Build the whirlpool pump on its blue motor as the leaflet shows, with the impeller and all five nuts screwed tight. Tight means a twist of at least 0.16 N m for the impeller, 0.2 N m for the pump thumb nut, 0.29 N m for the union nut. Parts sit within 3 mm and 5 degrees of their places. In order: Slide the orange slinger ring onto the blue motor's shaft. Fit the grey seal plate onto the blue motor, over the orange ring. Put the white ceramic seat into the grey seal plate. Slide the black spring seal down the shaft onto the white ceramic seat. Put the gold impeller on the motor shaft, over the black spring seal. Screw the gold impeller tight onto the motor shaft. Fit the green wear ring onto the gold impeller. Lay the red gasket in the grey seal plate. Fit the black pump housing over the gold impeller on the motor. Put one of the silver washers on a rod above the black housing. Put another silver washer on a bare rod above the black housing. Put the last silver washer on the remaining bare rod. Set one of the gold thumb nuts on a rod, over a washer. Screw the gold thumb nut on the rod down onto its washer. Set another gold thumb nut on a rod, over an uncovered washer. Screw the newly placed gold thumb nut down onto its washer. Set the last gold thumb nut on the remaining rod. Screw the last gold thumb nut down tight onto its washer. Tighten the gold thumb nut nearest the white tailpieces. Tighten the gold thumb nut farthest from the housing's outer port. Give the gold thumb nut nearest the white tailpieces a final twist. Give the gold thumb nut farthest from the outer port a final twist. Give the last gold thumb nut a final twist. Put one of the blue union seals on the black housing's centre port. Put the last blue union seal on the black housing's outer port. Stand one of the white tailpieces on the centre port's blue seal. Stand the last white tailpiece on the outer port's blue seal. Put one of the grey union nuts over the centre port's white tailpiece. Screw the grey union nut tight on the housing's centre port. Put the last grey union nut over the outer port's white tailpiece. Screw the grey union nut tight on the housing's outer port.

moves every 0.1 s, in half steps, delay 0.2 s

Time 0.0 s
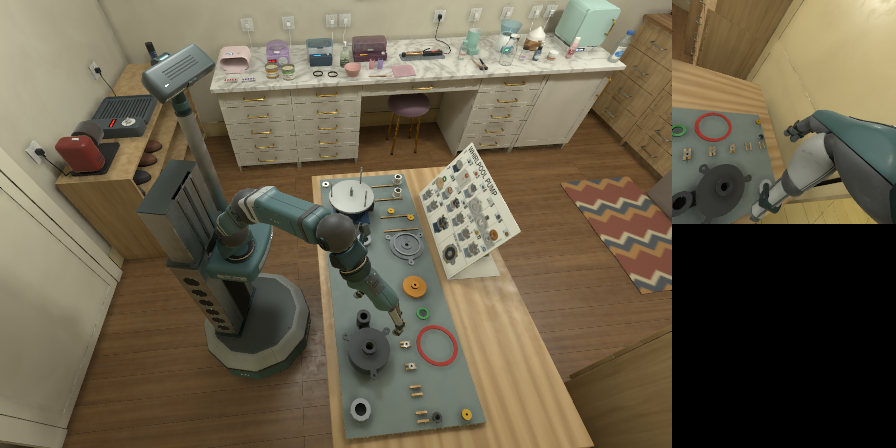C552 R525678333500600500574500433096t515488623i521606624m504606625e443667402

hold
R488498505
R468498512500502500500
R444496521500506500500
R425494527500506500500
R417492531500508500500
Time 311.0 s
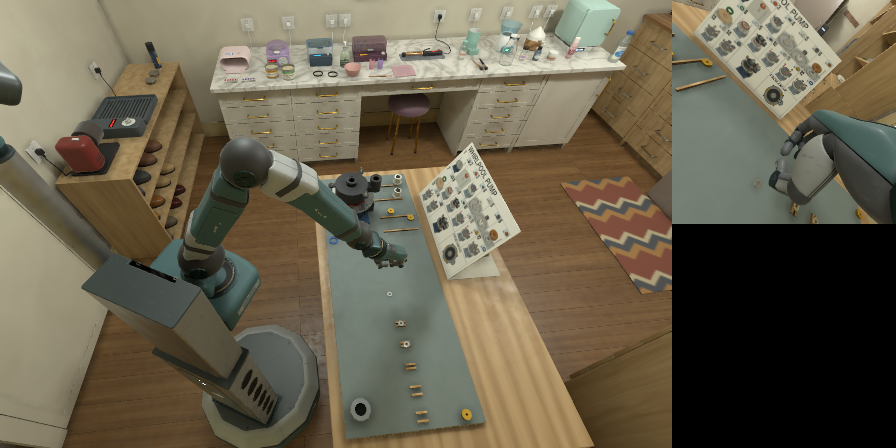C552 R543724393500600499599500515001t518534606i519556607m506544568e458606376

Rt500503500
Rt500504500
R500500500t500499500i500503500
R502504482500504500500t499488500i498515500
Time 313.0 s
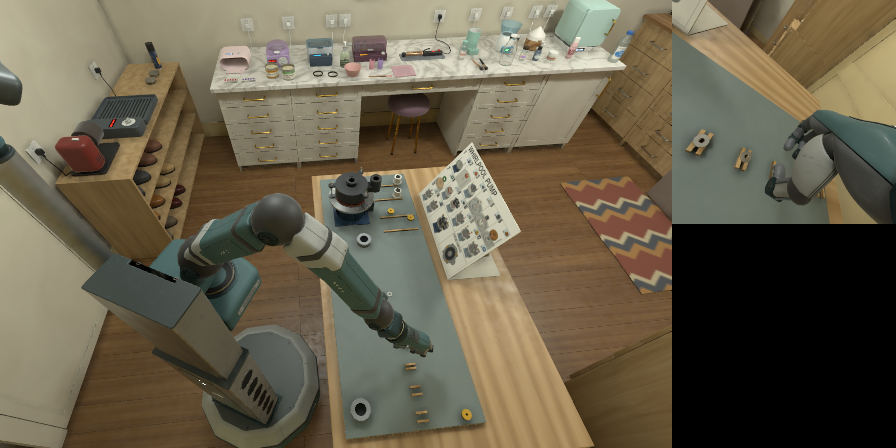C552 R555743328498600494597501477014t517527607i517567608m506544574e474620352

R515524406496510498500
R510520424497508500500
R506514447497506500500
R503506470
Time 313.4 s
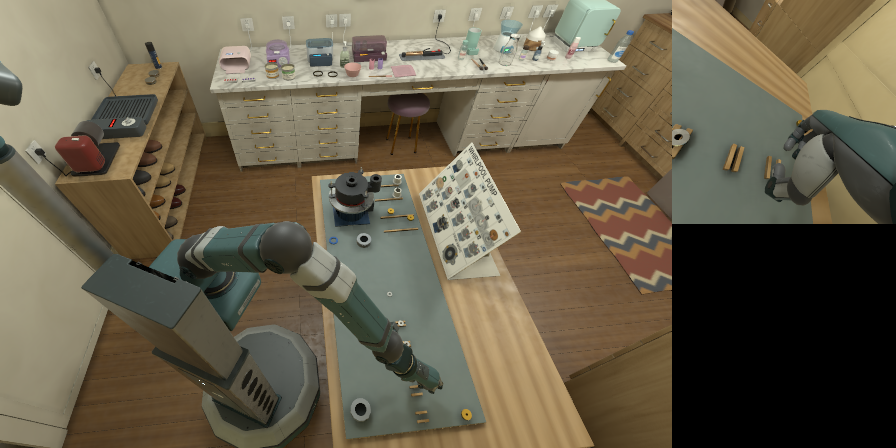C552 R558749307497600493595500468014t517527607i517567608m506544574e478629342

R501502489
hold
R500500500500500500500
hold
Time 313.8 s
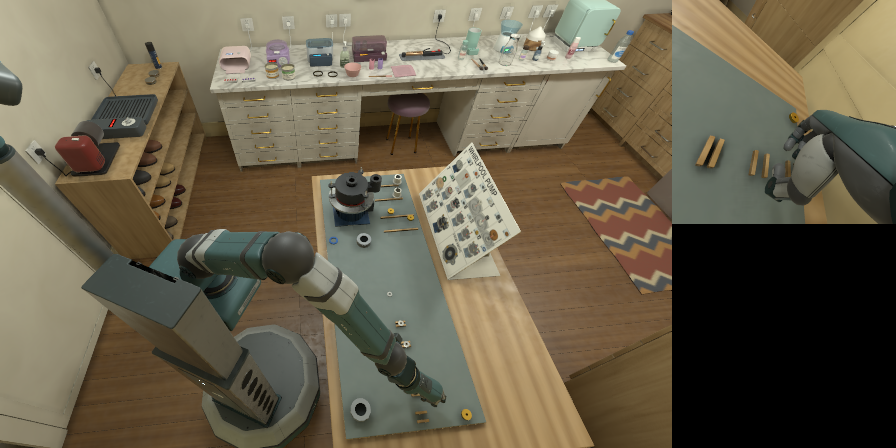C552 R559750302497600492594500467014t517527607i517567608m506544574e479632339

hold
R496500525500498500500
R491500553501494499500
R487498579501492499500
R485500594503490500500
R485500604503488500500
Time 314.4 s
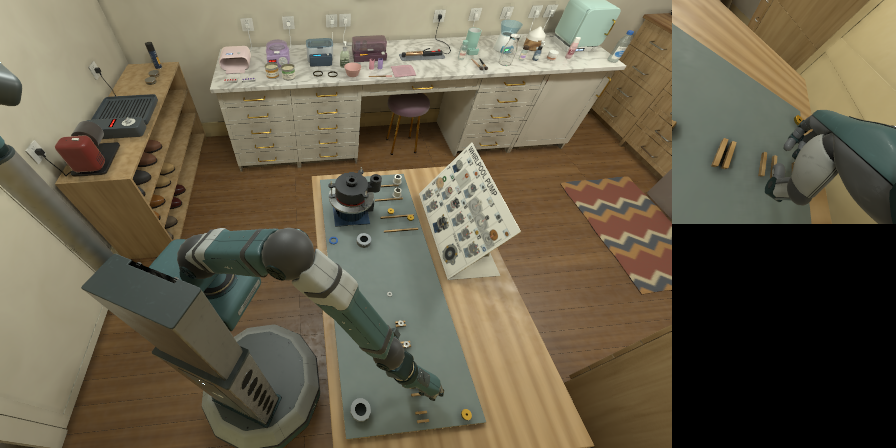C552 R558750308498600492595500469014t517527607i517567608m506544574e479631341

R485500607503486500500
R485500607504486499500
R487500608504486499500
R487500608504486502500
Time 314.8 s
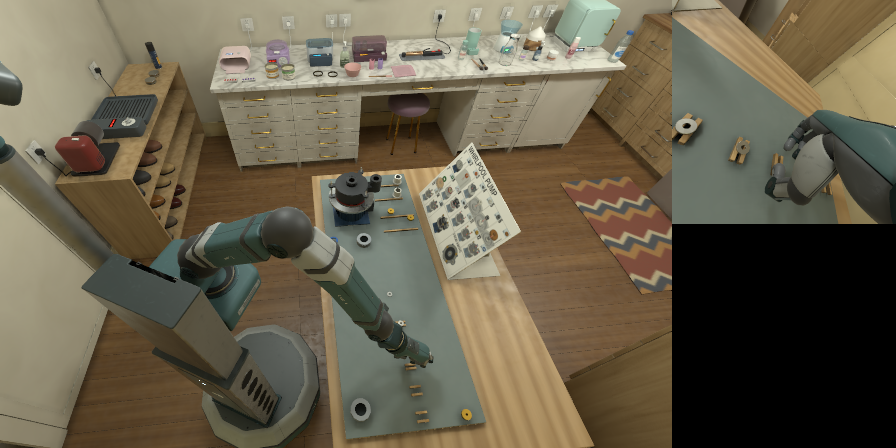C552 R555750329499600494597500478014t517527607i517567608m506544574e478625350

R485500610504484502500
R485500610504484499500
R485500607504484499500
R485500604504484502500
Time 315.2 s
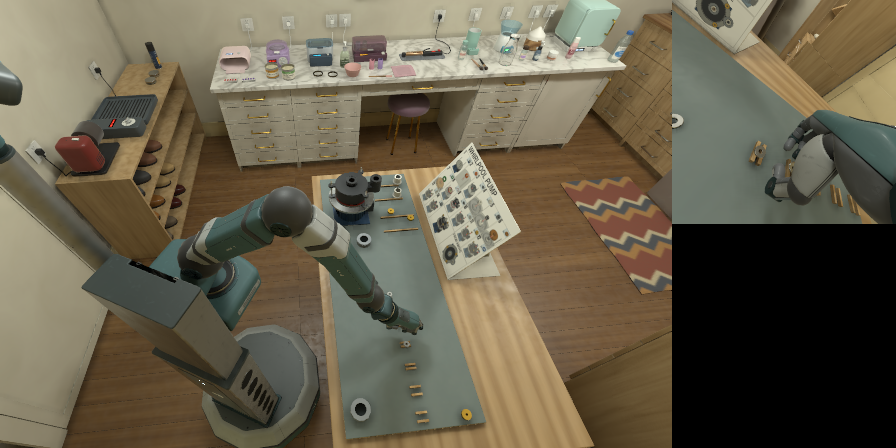C552 R551750352500600497599500489014t517527607i517567608m506544574e477622360

R486500596504484502500
R491500575503488500500
R494500551503492500500
R496500528
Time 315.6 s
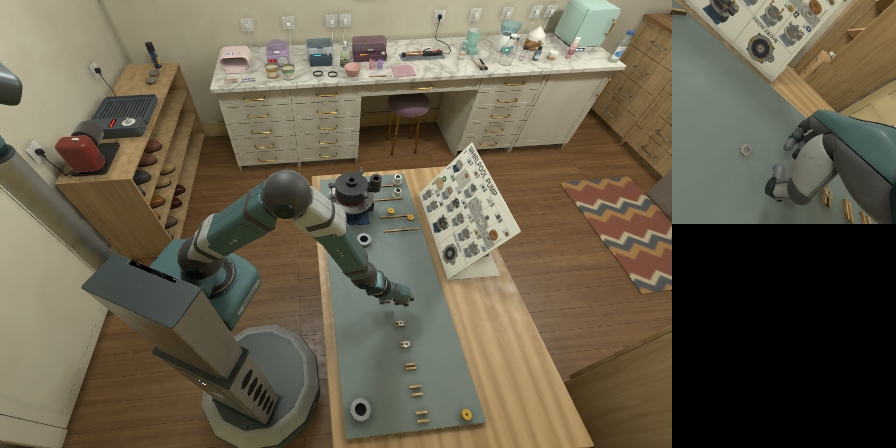C552 R548750371500600499600500499014t517527607i517567608m506544574e477620370

hold
hold
hold
hold
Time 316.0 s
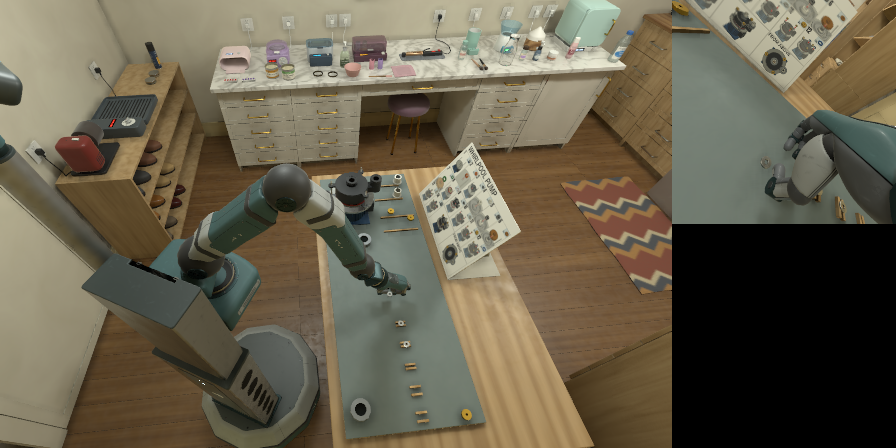C552 R547750380500600500600500504014t517527607i517567608m506544574e476620373

R498516507500498500500
R496532514
R497532511500498500500
R500522506
R500512503
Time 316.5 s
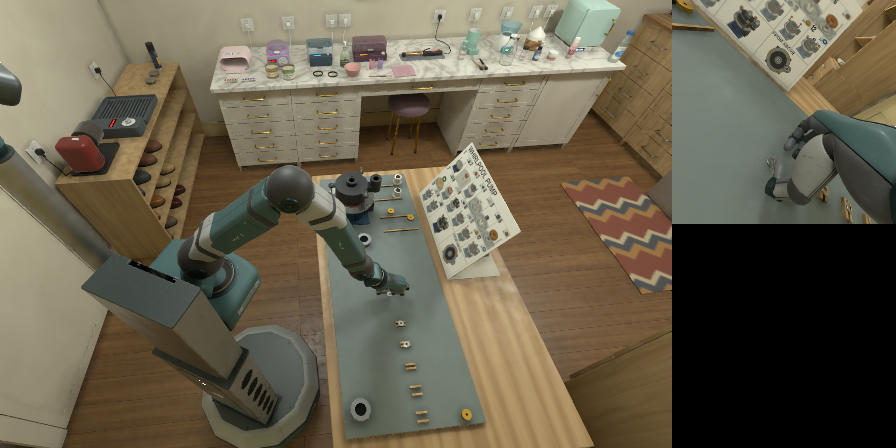C552 R547754381500600500600500505014t517527607i517567608m506544574e478622374

hold
hold
hold
hold
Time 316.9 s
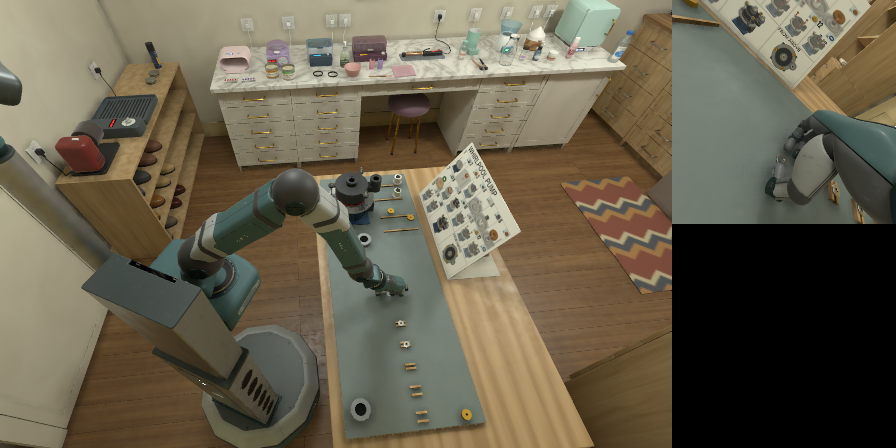C552 R546757382500600500600500506014t517527607i517567608m506544574e480625374

hold
R500502500
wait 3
R500502500
hold
hold
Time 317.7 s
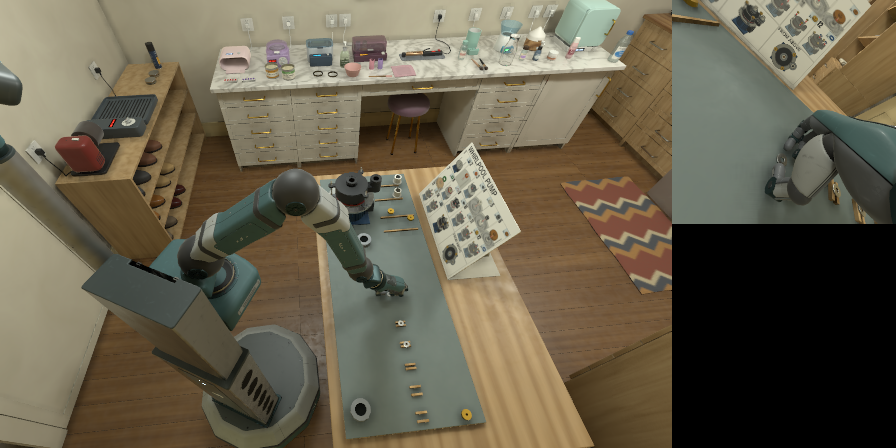C552 R546757382500600500600500506014t517527607i517567608m506544574e480625374

hold
hold
R500502500
hold
R499502499
hold
R499504501
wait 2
R500502500
Ri500500501
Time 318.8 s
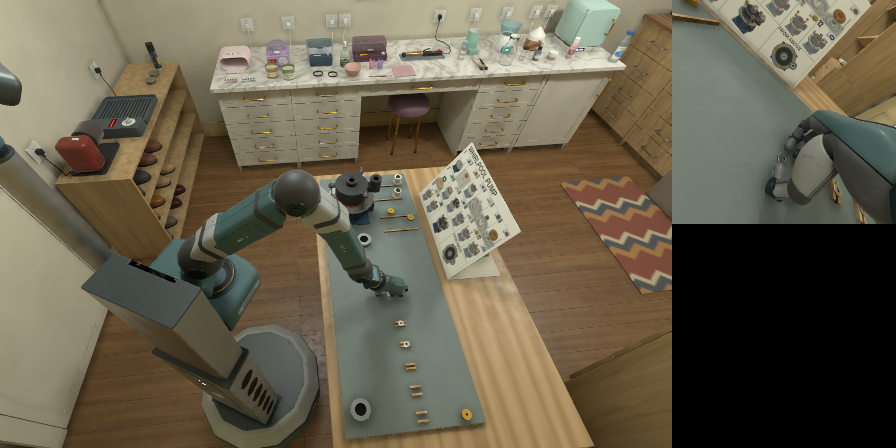C552 R546758382500600500600500506014t517527606i517567607m506544574e481625374

Rt500505500i500496501
hold
Ri500495500
R497504500i500495500
Rt500501500i500495500
Rt500498500i501495500
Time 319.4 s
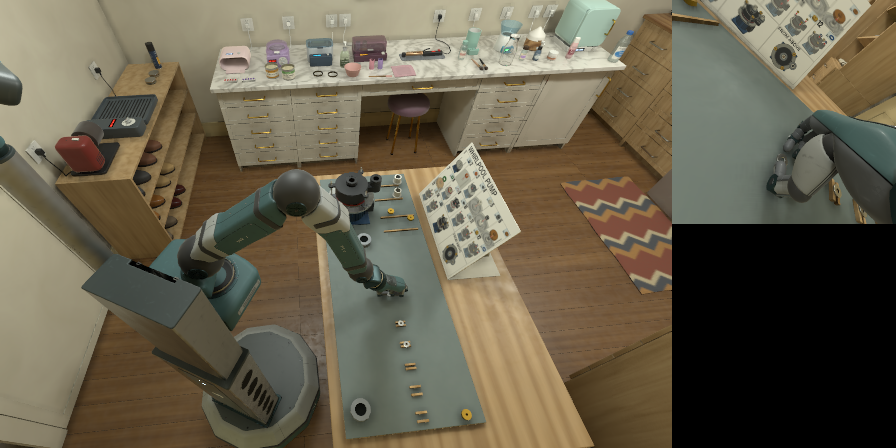C552 R547758382500600500600500506008t517531606i518564608m506544574e481625374

Rt500496500i501495500
Ri501495500
Rt500498500i500495500
Ri500495500
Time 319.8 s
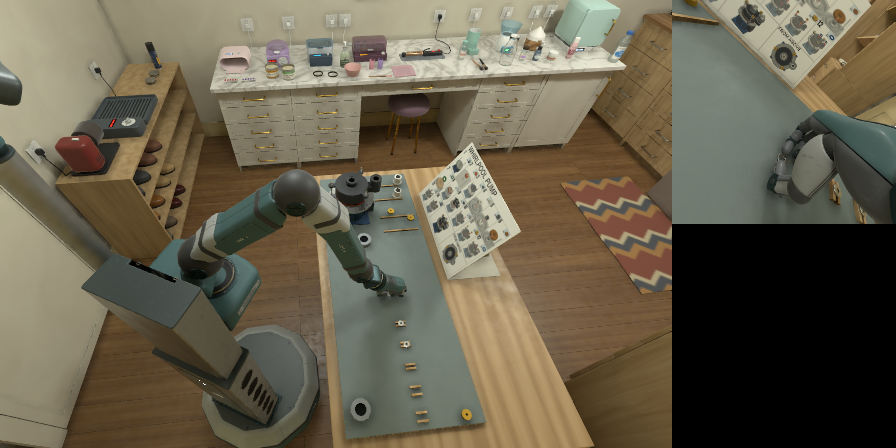C552 R547758382500600500600500506007t517530606i518559608m506544574e481625374

Ri500495500
Rt500502500i500499500
Rt500503499i500499499m500500498
Rm500500497
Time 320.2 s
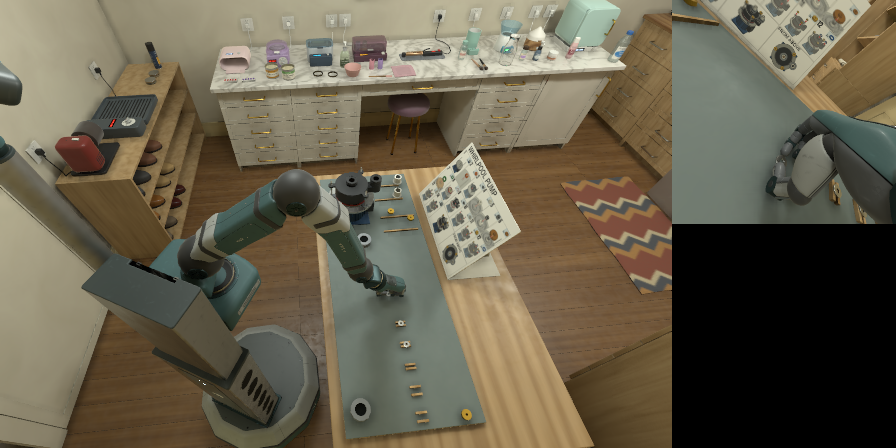C552 R547758382500600500600500506007t517528607i519556608m506544574e481625374

Rm500500497
Rm500500497
hold
Rm500500497
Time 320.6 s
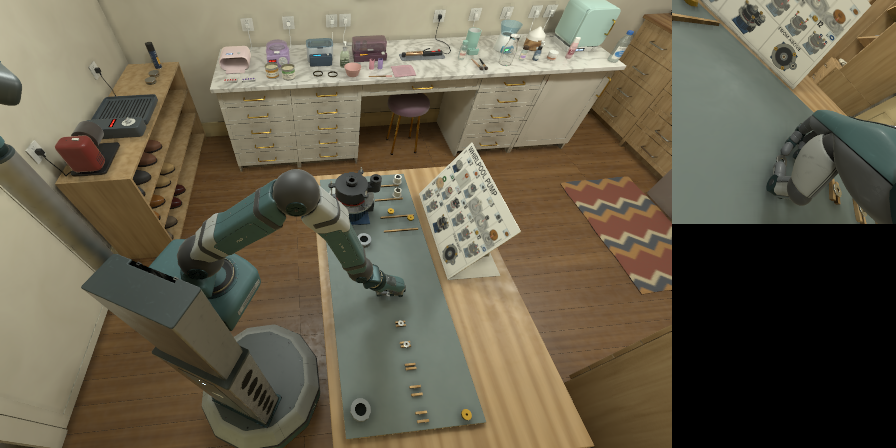C552 R546758382500600500600500506006t517529607i518557608m506544571e481625374

hold
R500500500
R500494500
R500486500
R500480500
R500468500
